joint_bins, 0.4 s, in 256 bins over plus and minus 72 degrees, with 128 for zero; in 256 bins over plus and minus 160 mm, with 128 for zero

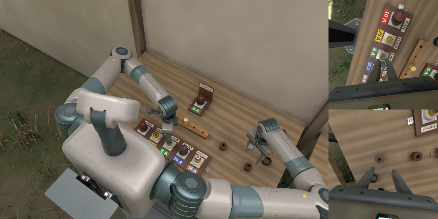R joints 68 59 -86 110 75 -80 77, 531 -348 74, 0 1 -100, 42 91 1, 65. L joints 77 22 -99 131 71 -88 49, 385 41 107, 0 0 -100, 88 48 0, 20. Torso joints 824. Base. Camera -150 -356 1292, 45 35 -82, 56 -83 -4

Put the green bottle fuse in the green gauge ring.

127 128 129 113 130 131 113 129 127 128 127 128 127 128 130 0 128 128 128 128
